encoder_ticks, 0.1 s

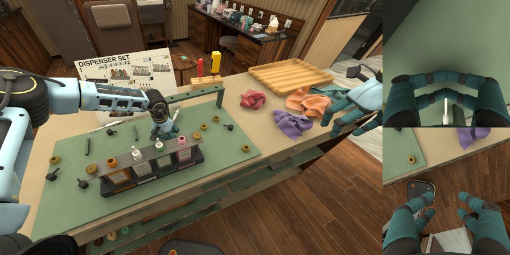R joints 133 68 -116 101 -73 101 -70, 442 -351 257, 0 0 -100, 19 -98 0, 43, tips 19 -30 131, 19 30 131, -19 30 131, -19 -30 131. L joints 103 34 -127 90 -83 56 132, 535 177 14, 12 -2 -99, 17 99 0, 0, tips 19 5 107, 19 -5 107, -19 -6 108, -19 6 108. Torso joints 697. Base. Camera 132 10 545, 66 9 -74, 13 -99 0
3562,2825,726,3203,1222,3194,1255,43,19,-30,131,19,30,131,-19,30,131,-19,-30,131,3222,2432,608,3069,1103,2684,3554,0,19,5,107,19,-5,107,-19,-6,108,-19,6,108,697,0,0,2048

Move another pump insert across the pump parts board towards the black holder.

3562,2824,726,3202,1222,3195,1255,44,19,-30,131,19,30,131,-19,30,131,-19,-30,131,3226,2499,612,3109,1101,2689,3335,0,19,-2,101,19,6,97,-19,7,97,-19,-7,97,697,0,0,2048
